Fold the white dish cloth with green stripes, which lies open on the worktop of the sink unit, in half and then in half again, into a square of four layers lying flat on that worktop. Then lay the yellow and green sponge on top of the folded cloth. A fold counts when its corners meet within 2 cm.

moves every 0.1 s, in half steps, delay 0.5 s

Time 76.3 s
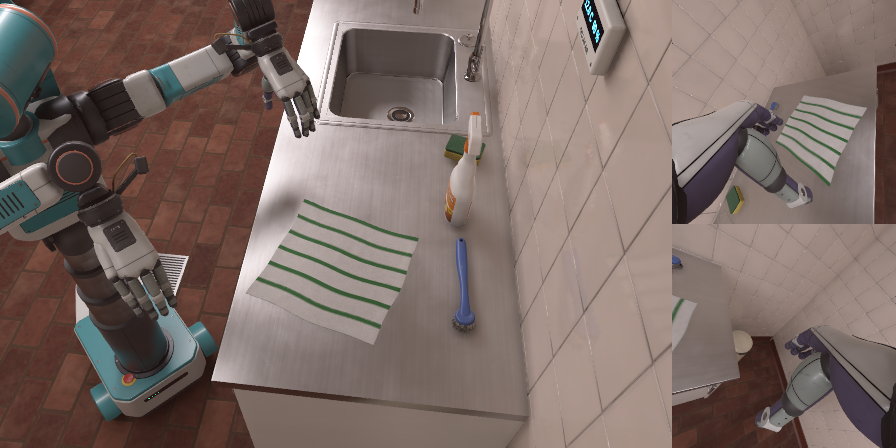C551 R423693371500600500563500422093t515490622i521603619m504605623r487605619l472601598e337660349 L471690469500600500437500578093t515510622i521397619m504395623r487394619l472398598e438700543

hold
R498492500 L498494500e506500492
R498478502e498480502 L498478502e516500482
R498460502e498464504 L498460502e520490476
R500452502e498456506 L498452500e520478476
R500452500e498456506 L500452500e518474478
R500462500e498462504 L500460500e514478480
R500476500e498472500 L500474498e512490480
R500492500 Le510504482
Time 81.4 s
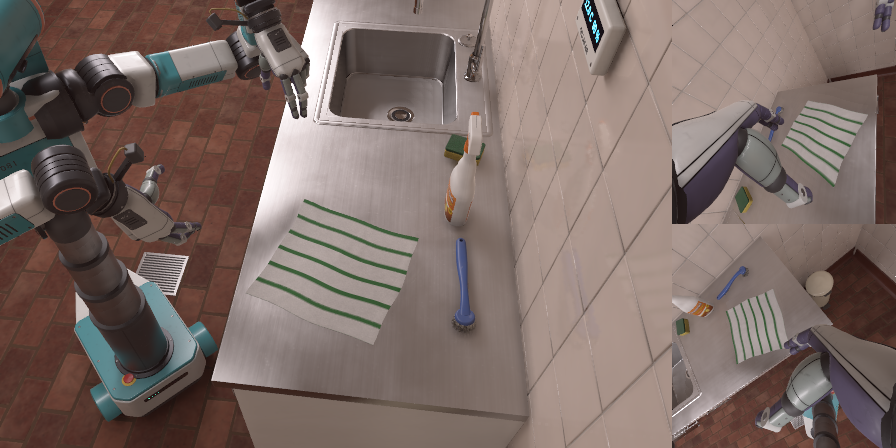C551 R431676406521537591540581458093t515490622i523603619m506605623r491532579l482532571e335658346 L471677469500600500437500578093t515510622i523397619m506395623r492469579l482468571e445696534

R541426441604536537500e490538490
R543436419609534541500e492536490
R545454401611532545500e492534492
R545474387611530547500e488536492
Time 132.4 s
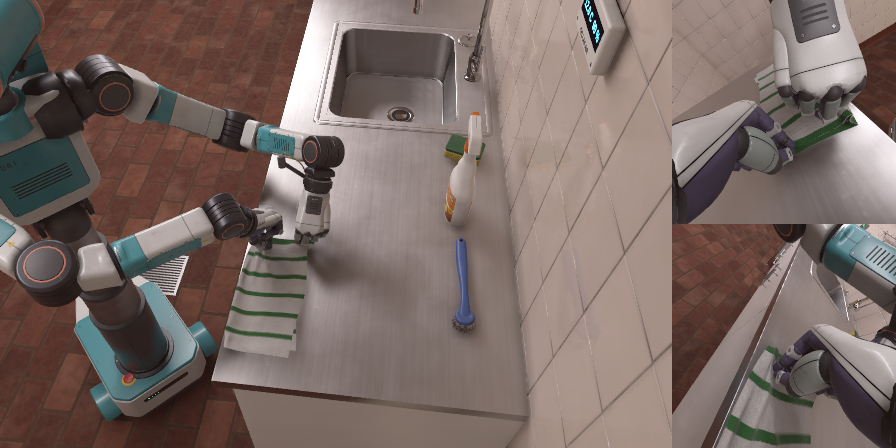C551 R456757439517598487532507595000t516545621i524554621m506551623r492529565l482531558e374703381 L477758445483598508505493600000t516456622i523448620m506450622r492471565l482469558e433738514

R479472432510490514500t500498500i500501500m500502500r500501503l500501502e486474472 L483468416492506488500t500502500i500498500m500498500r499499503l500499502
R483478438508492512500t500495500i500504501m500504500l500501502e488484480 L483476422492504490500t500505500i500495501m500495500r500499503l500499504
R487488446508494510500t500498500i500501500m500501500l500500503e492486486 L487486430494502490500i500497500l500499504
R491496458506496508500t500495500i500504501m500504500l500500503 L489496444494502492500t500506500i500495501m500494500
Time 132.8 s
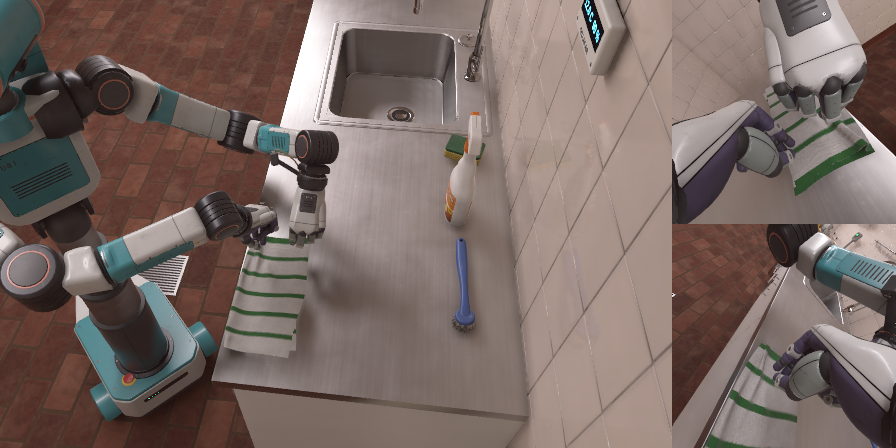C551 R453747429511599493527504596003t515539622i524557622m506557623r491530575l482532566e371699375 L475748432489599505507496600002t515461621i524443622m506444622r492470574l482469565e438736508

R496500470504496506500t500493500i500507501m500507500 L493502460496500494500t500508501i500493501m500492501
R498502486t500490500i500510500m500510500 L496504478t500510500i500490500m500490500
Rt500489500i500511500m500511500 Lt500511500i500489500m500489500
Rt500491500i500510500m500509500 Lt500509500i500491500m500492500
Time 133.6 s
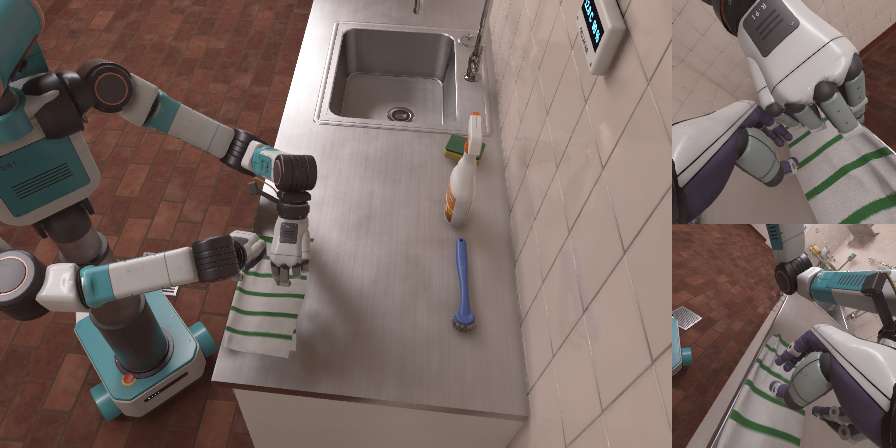C551 R448743412501600502519497598030t515525622i524570624m506570623r491531578l482532570e368695370 L471743409500600499510501600032t515476622i524429623m506428623r492469578l482468570e441737493

R512502480496518500500i500499500m500499500 L503504544504500500500t500499500i500501500m500501500e492504530
R516504472494526500500 L503506564506500500500
R520504466494530500500t500501500 L503508576506502500500t500498500m500502500
R524504462492534500500 L505508588508502498500t500497499
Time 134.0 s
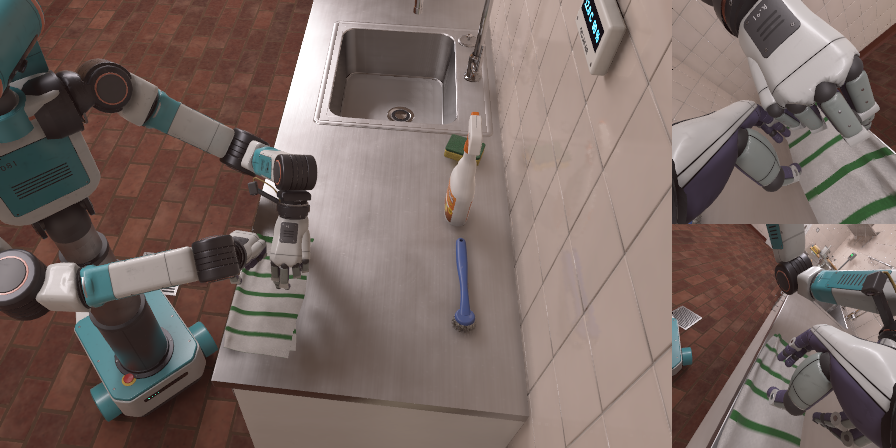C551 R448743412500600502519498598042t515519622i524576623m506576623r491531578l482532570e368695370 L471743409500600499510501600042t515481622i524424623m506424623r492469578l482468570e441737493

R526506462492534500500i500499500m500499500 L505508594510500498500t501492499i500503500m500504499r500501498l501500499
R525506460492534498500t501504499m500497499l501500500 L503510594510500500500t500499500i500502500m500501500r499500500l500500501
R525506460492536498500t500501500m500499500l500500501e496484492 L503514590510500500500t500497500m500503500l501500500
R523506460492536500500t500503500m500498500e500482496 L503528576t500503500m500499500r500500501l500500501
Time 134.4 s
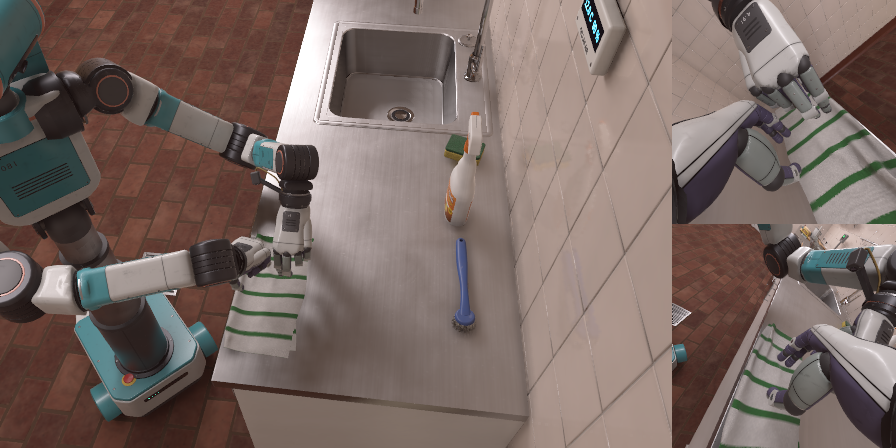C551 R452744406500600498536501593041t515519622i524575623m506575623r491531578l482532570e367694368 L472745422500600502510498599040t515480622i524425623m506425623r492469578l482468570e439737503

R525504460492536500500t500500501i500499500m500500501l500500501e500482500 L503542556t500502500m500499500
R526506462492536498500t500503500m500498500l501500500 L500546532
R524506462492536498500t500499500m500501500 L500540512
R520506466492534500500t500499500 L500522502502500500500
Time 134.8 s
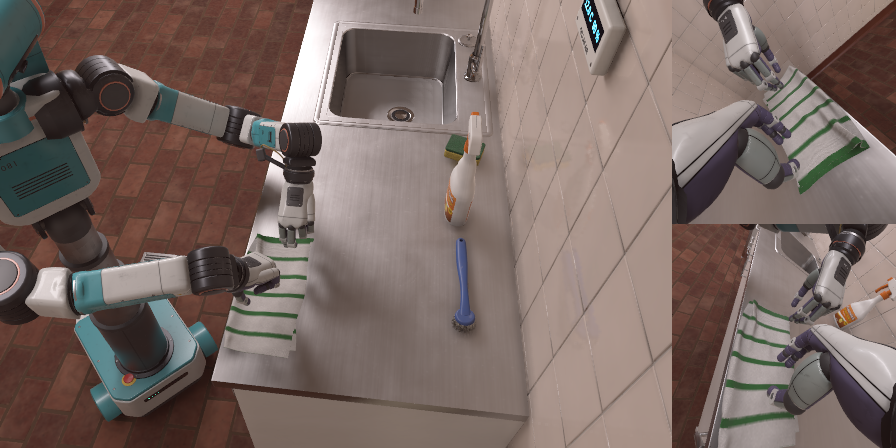C551 R458745397499600493559506580037t515522621i524574623m506573623r491531578l482532570e367692367 L473747443501600508510491599033t515476622i524427623m506428623r491469578l482468570e434736517

R522508470492532500500m500501500 L500508500e498506494
R527522462494522500500e516520526
R531536454
R522546464
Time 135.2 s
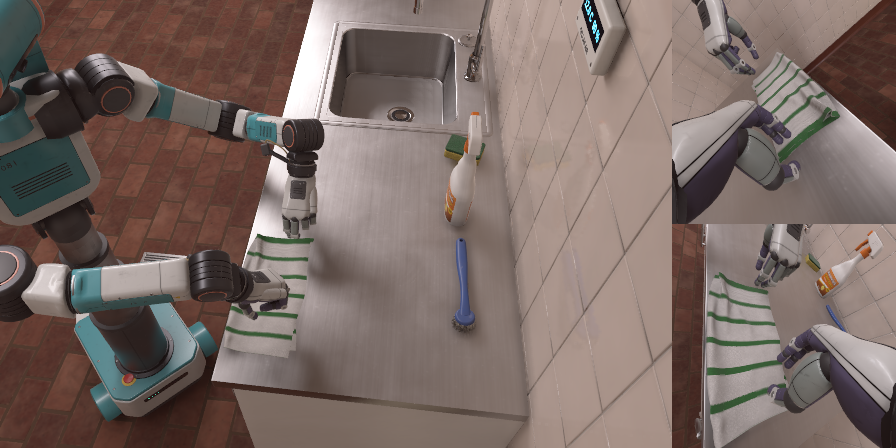C551 R463746388497599487579510561035t515523622i524574623m506572623r491531578l482532570e367689367 L474756451501600509510491599035t515478621i524427623m506427623r491469579l482468570e427739522

R510542484
R502526496
L498498500
hold
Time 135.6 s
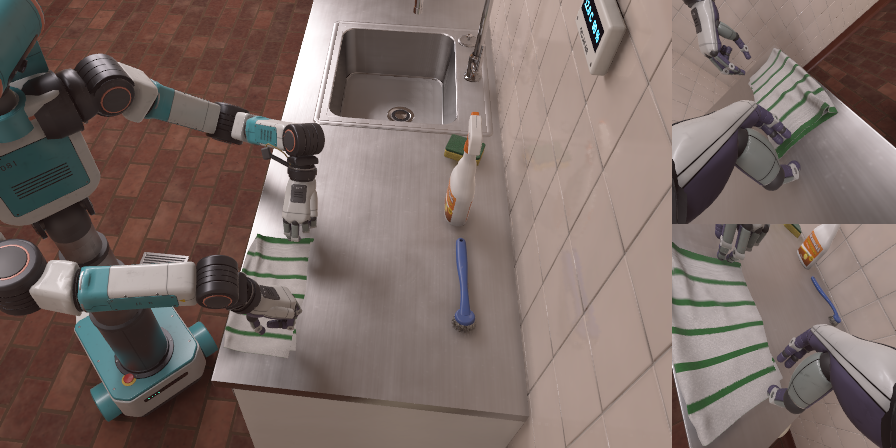C551 R469751379494599485588513546036t515522622i524573623m506574623r491531578l482532570e371692373 L474758451501599510510490599036t515478621i524427623m506427623r492469579l482468570e427739522

hold
hold
hold
R506502490502510498500 L500506498
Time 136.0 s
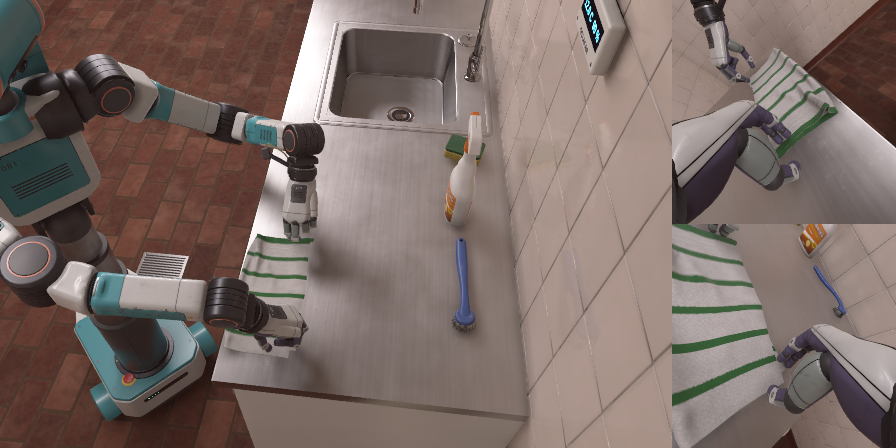C551 R470757377494599484587513547036t515522622i524573623m506574623r491531578l482532570e373696377 L474757451501599510510490599036t515478621i524427623m506427623r492469579l482468570e427739522

R512506482504518496500 L500512496
R510514486502514496500 L500514498
R504518494 L500512500
R500514498 L498506500
R500504496
R498502492
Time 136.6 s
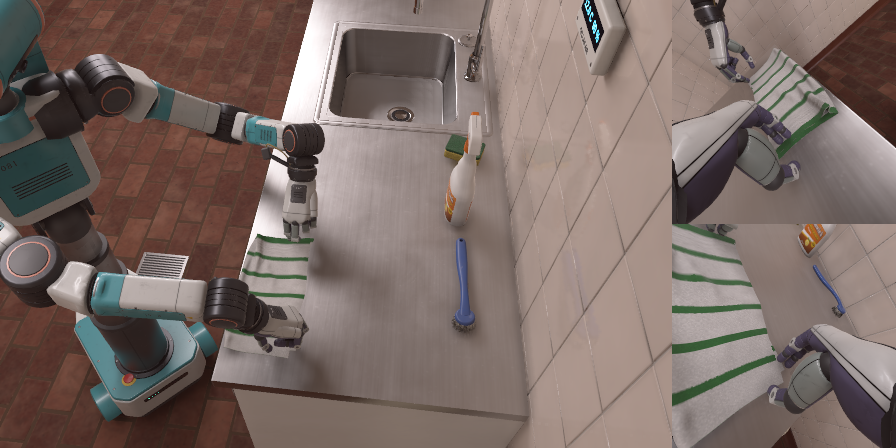C551 R471758375494599486590512543036t515522622i524573623m506574623r491531578l482532570e374696378 L474758450501599510510490599036t515478621i524427623m506427623r492469579l482468570e427740521

R498502490
R498502488 L500502500502502500500
R498502488
R498504488 L500500500500500500500
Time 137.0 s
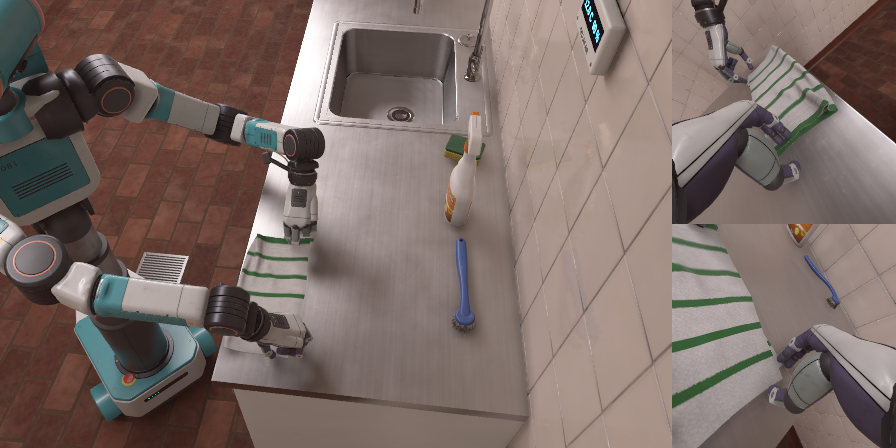C551 R472760374495599486592510539036t515522622i523573623m506574623r491531578l482532570e374697379 L473760450501600510510490599035t515478621i524427623m506427623r492469579l482468570e426740521

R498504488 Lm500499501
R498502490
R500502492 L500502500
hold
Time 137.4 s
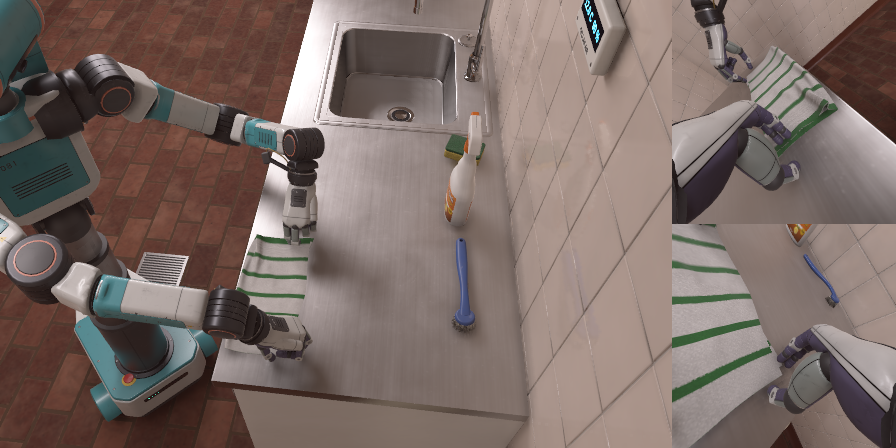C551 R472760372495599486592510539036t515522622i524573623m506574623r491531578l482532570e374697380 L474760450501599510511490599035t515478621i524427623m506428622r492469579l482468570e426740521

Lm500498500
hold
Ri500500501
R498498498 L500498500
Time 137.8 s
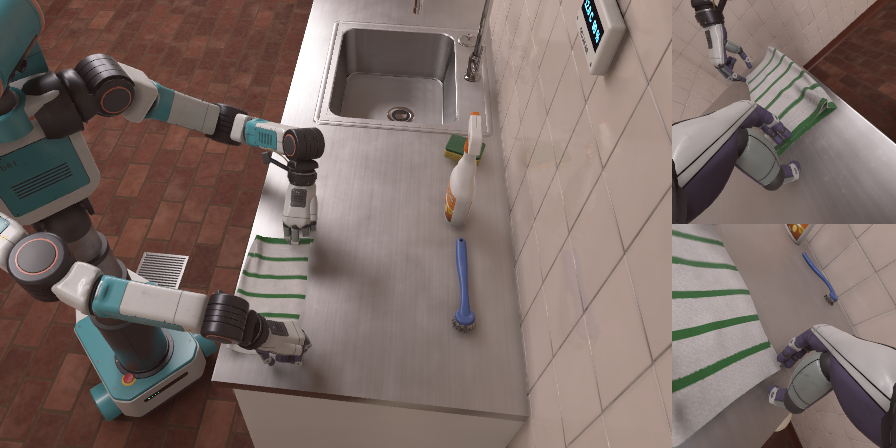C551 R472760370495599487592510539036t515522622i524573623m506574623r491531578l482532570e375697381 L473760450501599510511490599035t515478621i524427623m506427623r492469579l482468570e426740521

R494478500 L500476498
R490456504500498500500 L500454494
R484448516502490500500 L498448482
R476456530504482500500i500500499 L498458470498500500500t500501500i500499500
R475468540504474500500t500499500i500501499m500501500e476486464 L500472464496500500500
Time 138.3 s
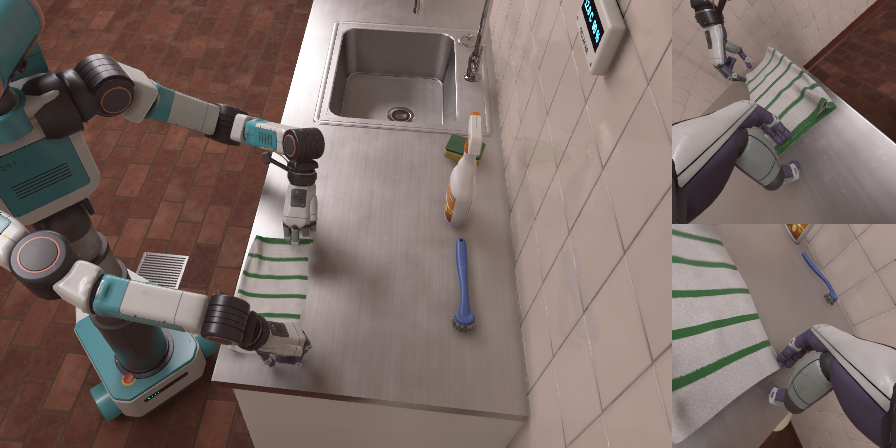C551 R472760370495599487592510539036t515522622i524573623m506574623r491531578l482532570e375697381 L473760450501600510511490599036t515478621i524427623m506427623r492469579l482468570e426740521

R471480544506466500500t500500499i500500499m500499500e480494474 L499482458496500500500t500502500i500499500
R467484552508462500500t500499500i500501500m500501500e484502480 L499486454496500502500i500499500
R465486554508462500500t500498500i500502500m500502500 L499488450494500502500i500499500m500499500
R465486556506464500500m500502500 L497488448
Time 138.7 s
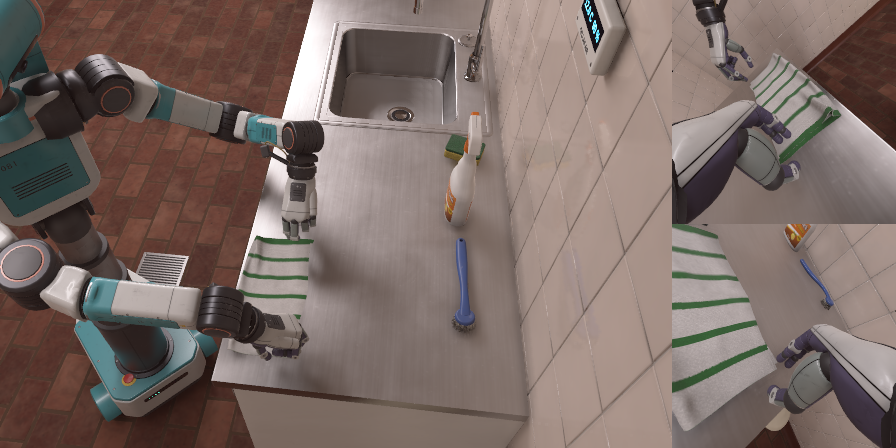C551 R469752372496599487590509544036t515522622i524573624m506574623r491531578l482532570e370694372 L473752447501599510511490599036t515478621i524427623m506426623r492469579l482468570e431737519

R465486554506464500500t500498500 L497488448494500500500t500501500i500499500m500498500
R469486552508462500500 L497488452m500499500
R471490550508462500500 L497490454494500500500
R473492554506464502500e508498508 L497492450
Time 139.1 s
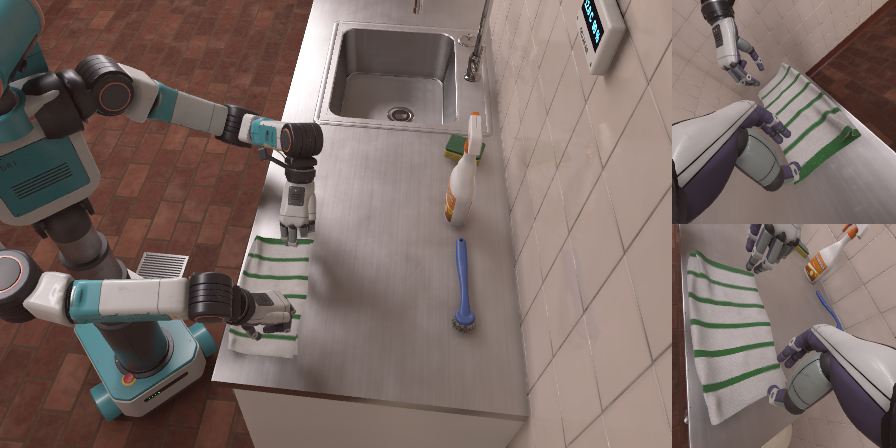C551 R463747383499600490576507565038t515521622i524574623m506574623r491531578l482532570e366693366 L473748438500600507511493599039t515479621i524426623m506426623r492469579l482468570e436736513

R475494558506464502500e514486512 L497492444494500500500
R479496556506464502500e520492520 L495494446
R483498550506468504500e520500526 L495496452496498500500
R489500540504476504500 L494498462496500500500
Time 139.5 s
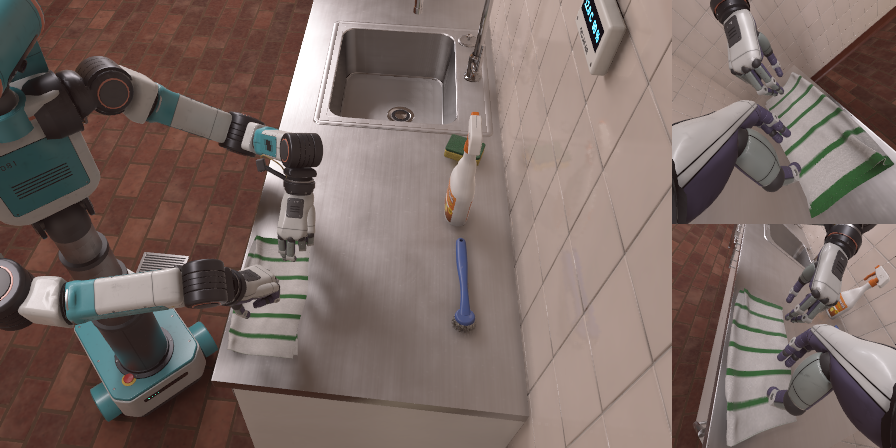C551 R456745394502600495555503584041t515519622i524576623m506575623r491531578l482532570e365696365 L473745427500600504511496599041t515480621i524425623m506424623r492469579l482468570e439736505

R492500528502482502500 L496498474496500500500
R494500514502490500500 L498498486
R498500506
R500500500500500500500
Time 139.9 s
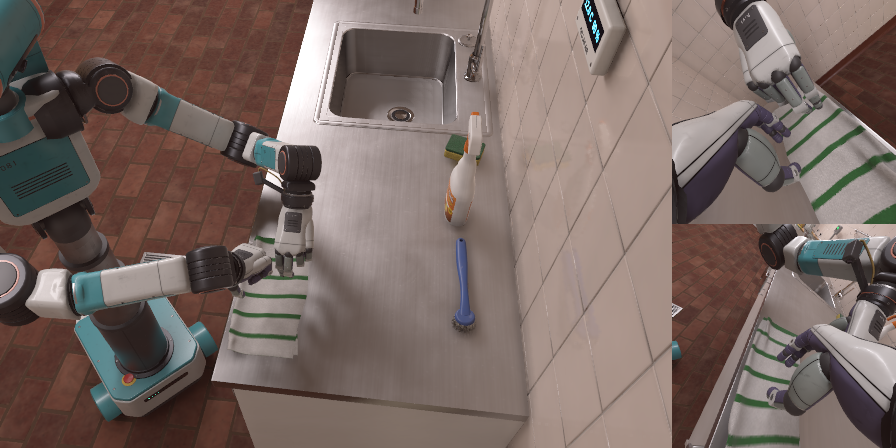C551 R451744407501600500530500595041t515519622i524576623m506575623r491531578l482532570e368694369 L472744415500600501511499599041t515480621i524425623m506424623r492469579l482468570e441737496

hold
R500502500 L498502502
R498514502 L498514502e492512500
R498530502 L498530502
